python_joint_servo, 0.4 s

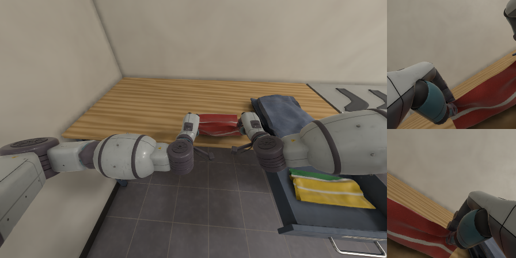R joints -42 129 43 133 -7 -76 120, 703 -181 893, 60 1 -80, 80 0 60, 0, tips 20 49 154, 30 62 155, 4 60 155. L joints 90 42 -87 131 -18 -88 88, 690 46 889, 66 0 -75, -75 -1 -66, 0, tips 21 -49 152, 25 -66 154, 6 -63 153. Torso joints 376. Base. Head 5 45. Camera 235 7 1328, 70 6 -71, 9 -100 0
right.servo_j([-0.737, 2.256, 0.748, 2.327, -0.119, -1.322, 2.090])
right.gripper.move(0.000)
right.move_thumb(0.020, 0.049, 0.154)
right.move_index(0.030, 0.062, 0.155)
right.move_middle(0.004, 0.060, 0.155)
left.servo_j([1.575, 0.737, -1.514, 2.287, -0.308, -1.542, 1.541])
left.gripper.move(0.000)
left.move_thumb(0.021, -0.049, 0.152)
left.move_index(0.025, -0.066, 0.154)
left.move_middle(0.006, -0.063, 0.153)
torso.move(0.376)
base.move(0.000, 0.000, 0.000)
head.move(0.087, 0.785)

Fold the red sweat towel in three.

right.servo_j([-0.593, 2.272, 0.765, 2.254, 0.255, -1.089, 1.966])
right.move_thumb(0.025, 0.083, 0.140)
right.move_index(0.028, 0.040, 0.145)
right.move_middle(0.006, 0.051, 0.150)
left.servo_j([1.665, 0.724, -1.402, 2.237, 0.096, -1.522, 1.447])
left.move_thumb(0.025, -0.076, 0.141)
left.move_index(0.028, -0.046, 0.146)
left.move_middle(0.007, -0.055, 0.149)
